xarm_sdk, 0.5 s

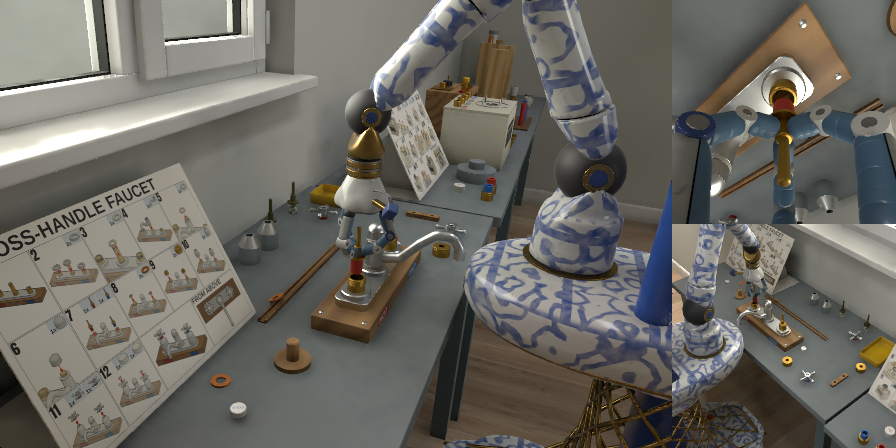R 410 147 125, 1 0 -100, 94 34 1, 9, tips 0 -13 132, 11 6 132, -11 6 132. Base. Camera 127 1008 556, 33 -86 -38, -93 -37 5
arm.set_servo_cartesian([410.4, 147.0, 124.5, 179.6, 0.3, 109.6])
arm.set_gripper_position(54)
arm.move_thumb(0.0, -12.7, 132.1)
arm.move_index(10.9, 5.9, 131.7)
arm.move_middle(-10.8, 5.9, 131.8)
base.move(0.0, 0.0, 0.0)

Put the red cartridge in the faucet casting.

arm.set_servo_cartesian([407.7, 148.7, 97.4, 179.6, 0.2, 109.6])
arm.set_gripper_position(0)
arm.move_thumb(0.0, -7.2, 128.6)
arm.move_index(3.6, 1.6, 126.3)
arm.move_middle(-3.7, 1.2, 126.8)
base.move(0.1, 0.0, 0.0)
